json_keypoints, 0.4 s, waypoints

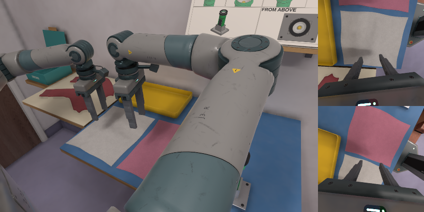R 501 131 130, 0 -3 -100, -95 -33 1, 65. L 482 340 83, 0 0 -100, -94 -34 0, 64. Base. Camera 143 -286 560, 62 53 -58, 61 -79 -8
{"right": {"points": [501.3, 133.9, 249.8, 541.6, 144.9, 129.4, 460.9, 117.0, 130.2]}, "left": {"points": [482.3, 340.5, 203.1, 443.1, 325.6, 83.2, 521.7, 354.3, 83.1]}, "base": [0.0, 0.0, 0.000]}

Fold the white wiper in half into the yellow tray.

{"right": {"points": [501.6, 187.8, 164.8, 543.7, 192.9, 44.7, 458.9, 183.0, 44.9]}, "left": {"points": [479.2, 380.2, 161.1, 437.4, 375.3, 41.2, 520.4, 385.3, 41.1]}, "base": [0.0, 0.2, 0.000]}
